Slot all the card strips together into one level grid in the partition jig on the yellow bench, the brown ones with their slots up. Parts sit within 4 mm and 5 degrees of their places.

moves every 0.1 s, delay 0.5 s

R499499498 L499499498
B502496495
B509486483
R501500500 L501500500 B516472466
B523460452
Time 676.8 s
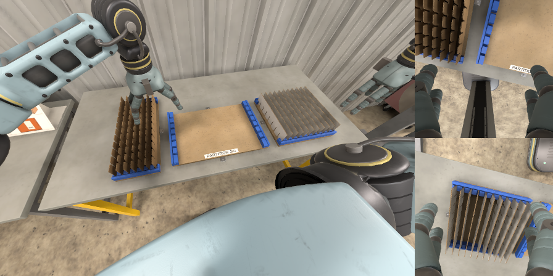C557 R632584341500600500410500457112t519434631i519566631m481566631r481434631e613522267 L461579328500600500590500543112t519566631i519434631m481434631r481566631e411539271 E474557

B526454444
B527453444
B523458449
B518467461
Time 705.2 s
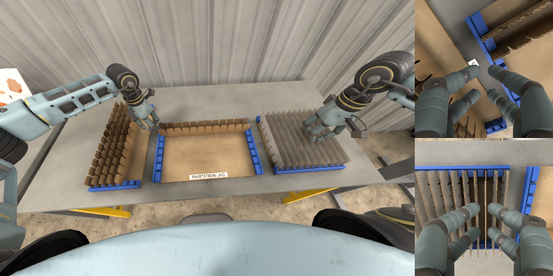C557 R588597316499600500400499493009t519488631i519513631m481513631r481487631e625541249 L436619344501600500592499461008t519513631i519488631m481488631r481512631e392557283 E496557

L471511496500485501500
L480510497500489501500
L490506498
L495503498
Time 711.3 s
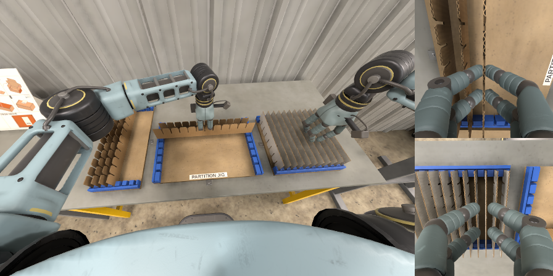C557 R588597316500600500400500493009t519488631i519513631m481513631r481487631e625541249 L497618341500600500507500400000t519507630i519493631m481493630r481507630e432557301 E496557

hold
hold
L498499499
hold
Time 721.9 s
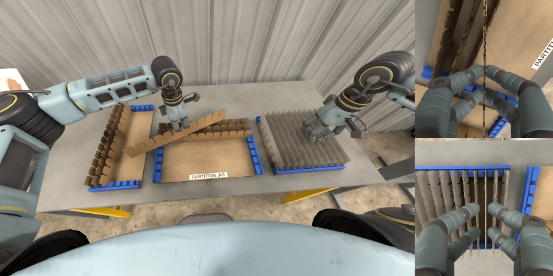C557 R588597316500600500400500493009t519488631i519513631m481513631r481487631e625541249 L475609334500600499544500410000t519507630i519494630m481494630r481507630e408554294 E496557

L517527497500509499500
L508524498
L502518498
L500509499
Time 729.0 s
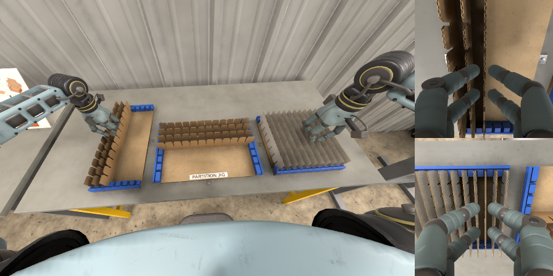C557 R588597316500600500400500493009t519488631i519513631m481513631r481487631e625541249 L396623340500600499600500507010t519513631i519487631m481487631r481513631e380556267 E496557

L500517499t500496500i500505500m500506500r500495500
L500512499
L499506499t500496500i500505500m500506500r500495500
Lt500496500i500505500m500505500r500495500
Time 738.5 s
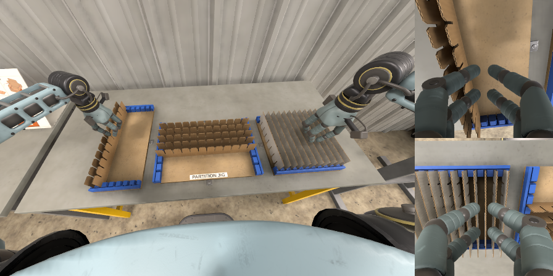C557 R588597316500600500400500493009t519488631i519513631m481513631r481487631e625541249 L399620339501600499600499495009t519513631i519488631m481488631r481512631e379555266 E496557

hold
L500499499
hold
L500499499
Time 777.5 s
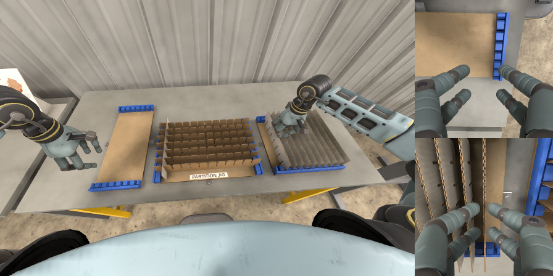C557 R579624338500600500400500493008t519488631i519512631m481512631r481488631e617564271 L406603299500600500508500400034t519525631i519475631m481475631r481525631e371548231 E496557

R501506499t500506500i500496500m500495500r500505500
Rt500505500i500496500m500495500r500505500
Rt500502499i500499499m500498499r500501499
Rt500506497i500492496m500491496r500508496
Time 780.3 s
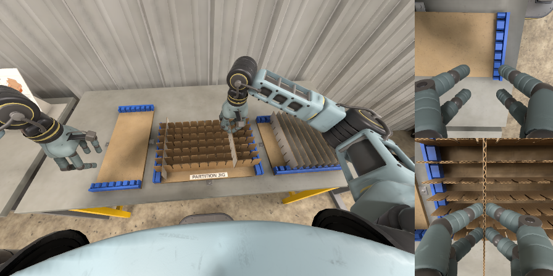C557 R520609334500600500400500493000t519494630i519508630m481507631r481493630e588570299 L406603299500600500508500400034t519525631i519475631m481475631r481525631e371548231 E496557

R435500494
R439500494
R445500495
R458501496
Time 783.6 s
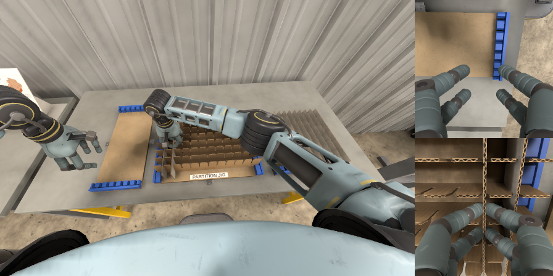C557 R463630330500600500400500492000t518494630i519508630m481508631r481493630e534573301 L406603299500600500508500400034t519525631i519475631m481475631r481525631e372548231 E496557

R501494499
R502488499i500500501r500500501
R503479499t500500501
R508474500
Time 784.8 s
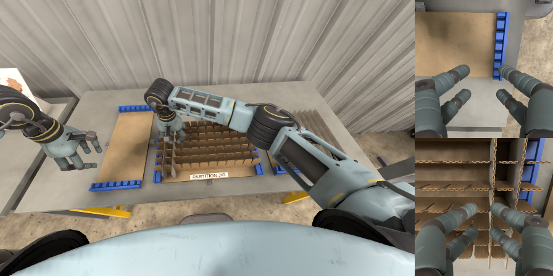C557 R468621330500600500400500492015t518485631i519516631m481515631r481485631e541570304 L406603299500600500508500400034t519525631i519475631m481475631r481525631e372548231 E496557

R568500504t500499500i500501501m500501501r500499501
R568500504
R568501504i500501501
R567501504
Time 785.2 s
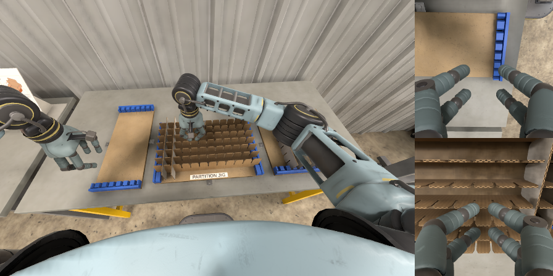C557 R488619332499600501400499492008t518488631i519512630m481513630r481488630e560572305 L406602299500600500508500400034t519525631i519475631m481475631r481525631e371548231 E496557

R567501504
R567500504
R567500504
R567500505
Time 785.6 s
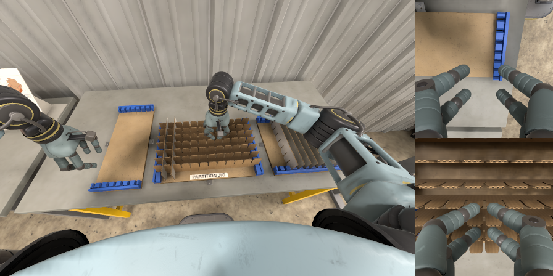C557 R511619333499600501400499492008t518488631i519512631m481513631r481488631e581572301 L406603299500600500508500400034t519525631i519475631m481475631r481525631e371548231 E496557

R567500504
R567500504
R566499504500501499500
R564501504
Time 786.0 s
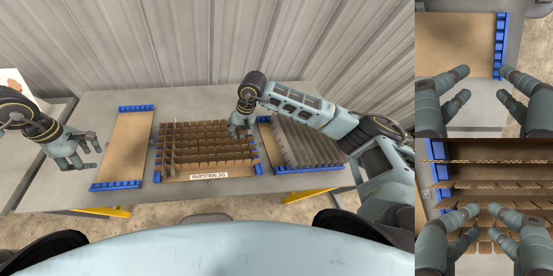C557 R534619335499600500400499492009t518487631i519513631m481513631r481488631e598570292 L406603299500600500508500400034t519525631i519475631m481475631r481525631e371548231 E496557

R560504504
R554509503
R542511502
R529510501
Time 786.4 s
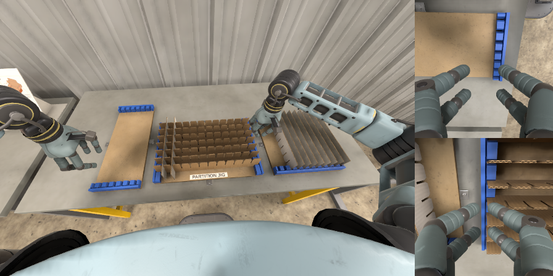C557 R557619337499600500400499492009t518487631i519513631m481513631r481488631e610566281 L406602299500600500508500400034t519525631i519475631m481475631r481525631e371548231 E496557

R515506500
hold
R501500499500500500500
hold
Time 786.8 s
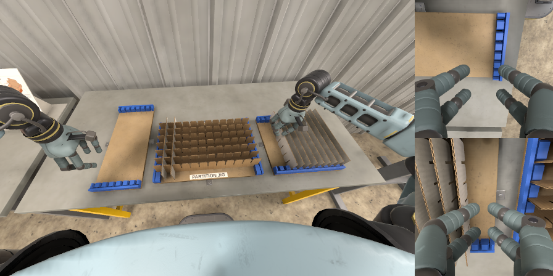C557 R578621338500600500400500493009t518487631i519513631m481513631r481488631e617562272 L406602299500600500508500400034t519525631i519475631m481475631r481525631e371548231 E496557

hold
hold
hold
hold
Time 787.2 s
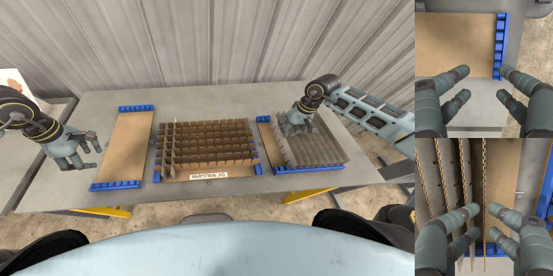C557 R586623339500600500400500493009t518487631i519513631m481513631r481488631e619561270 L406602299500600500508500400034t519525631i519475631m481475631r481525631e371548231 E496557

R499499499
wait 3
R499508499
R499515499
R499519499
R500516500t500504500i500495500m500495500r500506500
R500511499
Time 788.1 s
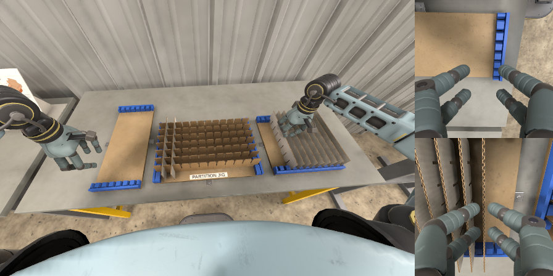C557 R586623339500600500400500493009t518487631i519513631m481513631r481488631e619561270 L406602299500600500508500400034t519525631i519475631m481475631r481525631e371548231 E496557

R500506499t500504500i500495500m500495500r500506500
Rt500504500i500494500m500494500r500505500
Rt500504501i500499500m500499500r500501500
Rt500501499i500496498m500496498r500505498
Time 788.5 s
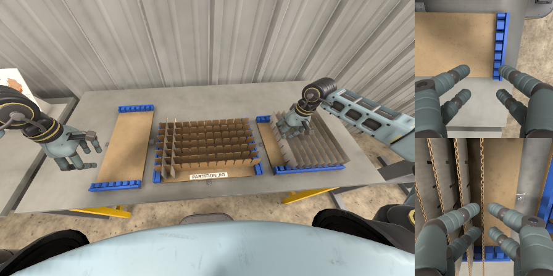C557 R585627339500600500400500493009t518487631i519513631m481513631r481488631e618563270 L406602299500600500508500400034t519525631i519475631m481475631r481525631e371548231 E496557

Rt500506496i500489494m500489494r500513493
Rt500510494i500481490m500482490r500519490
R501499499t500511494i500480489m500480489r500521488
R501492499m500481490r500520489
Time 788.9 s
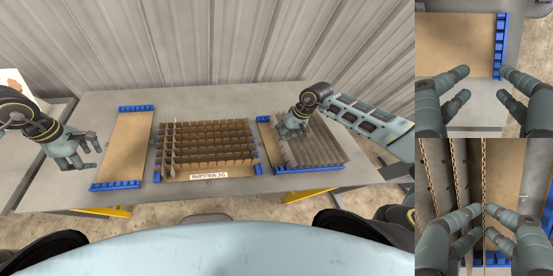C557 R585630339500600500400500493001t518492631i519508632m481509632r481492632e618563270 L406602299500600500508500400034t519525631i519475631m481475631r481525631e371548231 E496557

R500484499
R497471499i500481490
R493462499
R482457498
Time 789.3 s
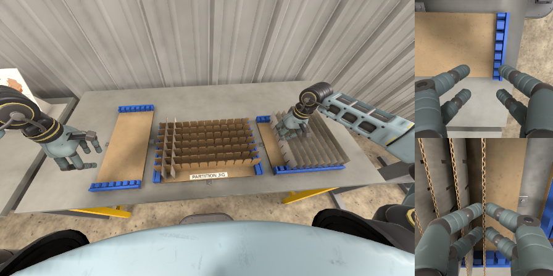C557 R585630339500600500400500493000t518493630i519507631m481507631r481493631e618563270 L406602299500600500508500400034t519525631i519475631m481475631r481525631e371548231 E496557

R468458497
R453468495
R443479495
R437490494
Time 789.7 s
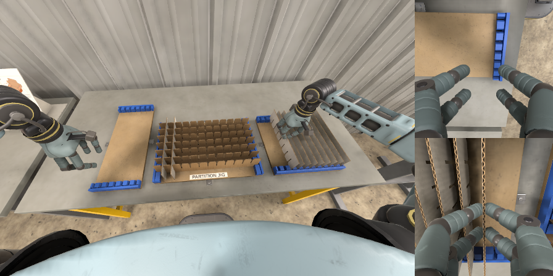C557 R585626339500600500400500493000t518493630i519507631m481507631r481494631e618562270 L406602299500600500508500400034t519525631i519475631m481475631r481525631e371548231 E496557

R434496494
R434499493e470511533
R434499493e465510534
R434499494e462508533
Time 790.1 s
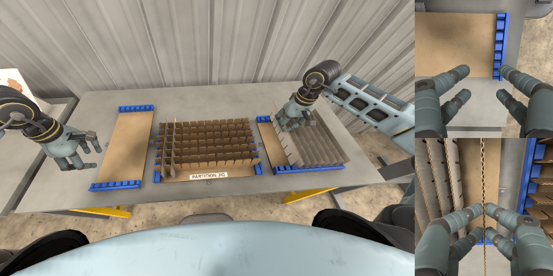C557 R576612338500600500400500493000t518493630i519507631m481507631r481494631e617561274 L406602299500600500508500400034t519525631i519475631m481475631r481525631e371548231 E496557

R433499494
R434500494
R434500494
R434500493
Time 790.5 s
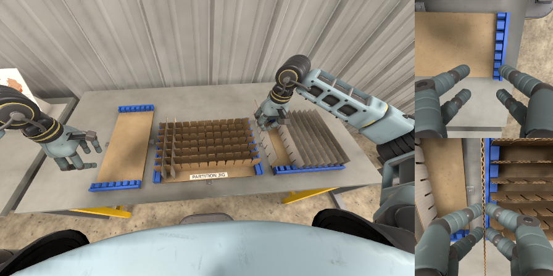C557 R553609336500600500400500493000t518493630i519507631m481507631r481494631e608565284 L406602299500600500508500400034t519525631i519475631m481475631r481525631e371548231 E496557

R434499493
R434499493
R434499494
R435499494
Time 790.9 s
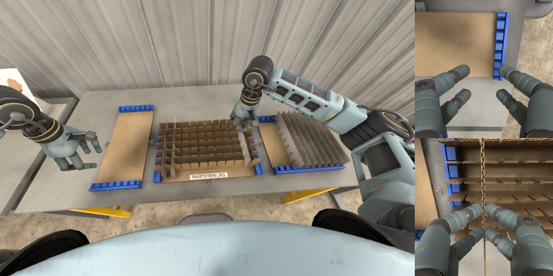C557 R530609335500600500400500493000t518493630i519507631m481507631r481494631e594568296 L406603299500600500508500400034t519525631i519475631m481475631r481525631e371548231 E496557

R436500494501500501500
R440500494
R446500495
R459501496
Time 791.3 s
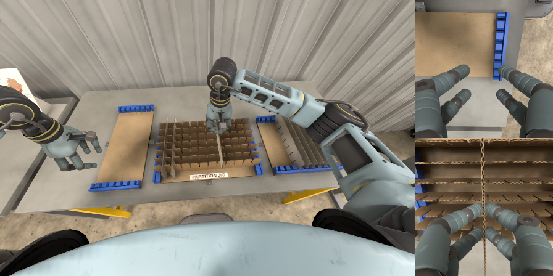C557 R507609333501600499400501493000t518493630i519507631m481507631r481494631e576569304 L406603299500600500508500400034t519525631i519475631m481475631r481525631e371548231 E496557

R472502497
R486502498
hold
hold
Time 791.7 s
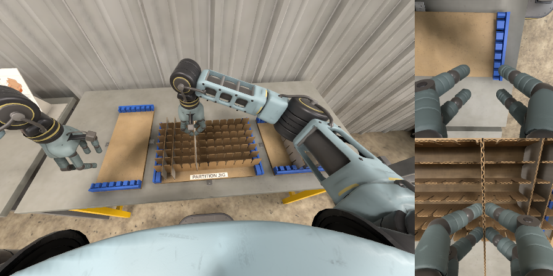C557 R484609331501600499400501493000t518493630i519507631m481507631r481494631e555568307 L406603299500600500508500400034t519525631i519475631m481475631r481525631e372548231 E496557

hold
hold
hold
hold
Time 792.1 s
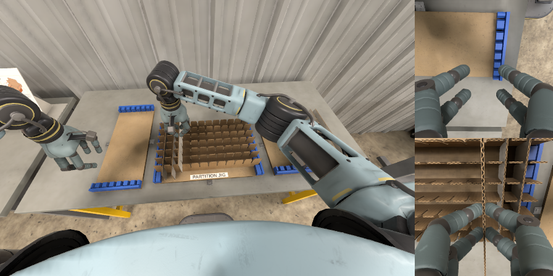C557 R472610331500600500400500493000t518493630i519507631m481507631r481494631e544566306 L406603299500600500508500400034t519525631i519475631m481475631r481525631e372548231 E496557

R502500499
R503500499
hold
hold
hold
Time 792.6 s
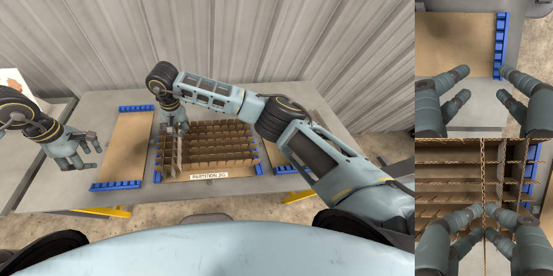C557 R472610331500600500400500493000t518493630i519507631m481507631r481494631e544566306 L406603299500600500508500400034t519525631i519475631m481475631r481525631e372548231 E496557

R501507499
R501516500500501500500
R501526500
R501531499
R501532498
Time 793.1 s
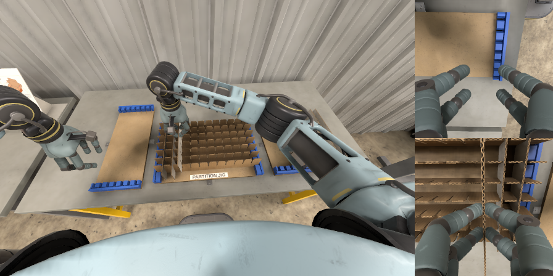C557 R472610331500600500400500493000t518493630i519507631m481507631r481494631e544566306 L406603299500600500508500400034t519525631i519475631m481475631r481525631e372548231 E496557

R502530499
R502527499
R502523499
R501520497
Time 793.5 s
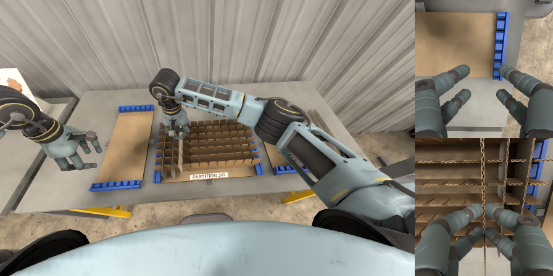C557 R472616331500600500400500494000t518493630i519507631m481507631r481494631e544568305 L406603299500600500508500400034t519525631i519475631m481475631r481525631e372548231 E496557

R501515497
R501507498
hold
hold
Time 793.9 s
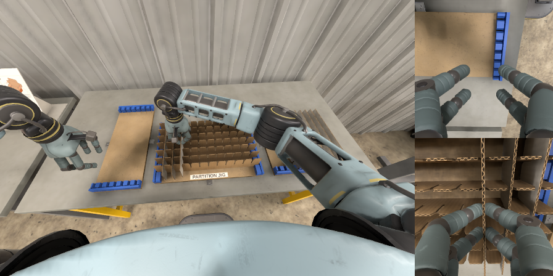C557 R472626331500600500400500494000t518493629i519506630m481507631r481494631e544572304 L406603299500600500508500400034t519525631i519475631m481475631r481525631e372548231 E496557

hold
Rt500505498i500490496m500490496r500511495
R501500499t499500500i500501500m500501500r500501500
Rt500498500i500502500m500502500r500498500
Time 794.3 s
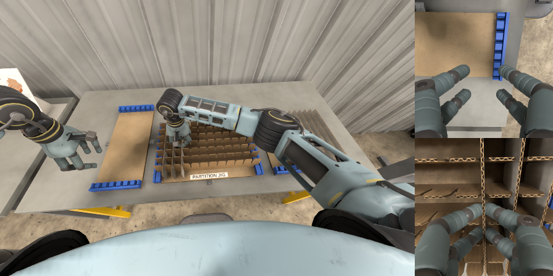C557 R472631331500600500400500494000t518493630i519507631m481507631r481494631e544574303 L406603299500600500508500400034t519525631i519475631m481475631r481525631e372548231 E496557

Rt500496500i500504500m500504500r500496500
Rt501493500i500507499m500506499r500491499
Rt500492501i500507500m500507500r500491500
Rt500496501i500505500m500505500r500494500
R501498499r500498500
R501493499
R502487499
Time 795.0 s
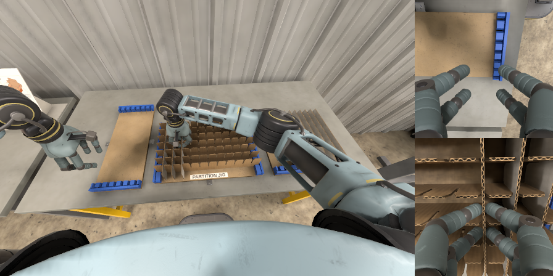C557 R472631331500600500400500494004t518490630i519510631m481510631r481491631e544574303 L406603299500600500508500400034t519525631i519475631m481475631r481525631e372548231 E496557

R505478499
R510472500
R523473501
R537479502
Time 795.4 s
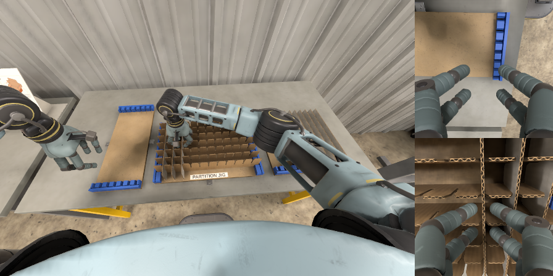C557 R472631331500600500400500494015t518485631i519516631m481516631r481484631e544574303 L406603299500600500508500400034t519525631i519475631m481475631r481525631e372548231 E496557

R553488503
R563495504t500503500i500497500m500497500r500503500
R569499504t500503499i500495498m500495498r500505498
R571500504t500502500i500497500m500497500r500503500
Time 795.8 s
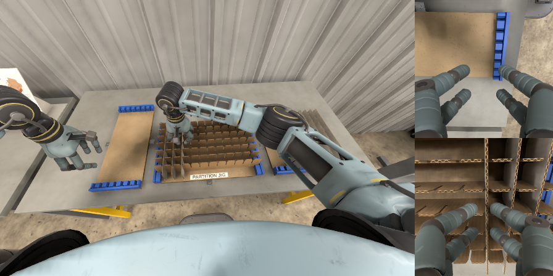C557 R474623331500600500400500494015t518485631i519516631m481516631r481484631e546572304 L406603299500600500508500400034t519525631i519475631m481475631r481525631e372548231 E496557

R571500504t500503499i500494498m500494498r500506498
R571500504t500500501i500500501m500500501r500500501
R571500505t500503499i500495498m500495498r500505498
R572500505t500499501i500502501m500502501r500499501
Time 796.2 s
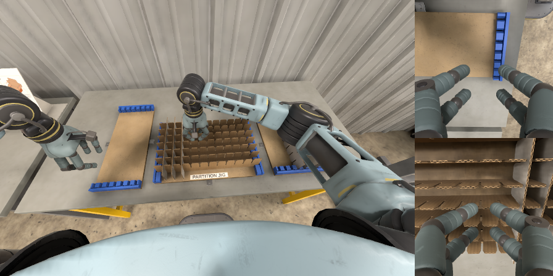C557 R491619332499600500400499494012t518486631i519515631m481515631r481485631e561572306 L406603299500600500508500400034t519525631i519475631m481475631r481525631e372548231 E496557

R572500505i500502501r500498501
R572500504
R571500504
R571500504
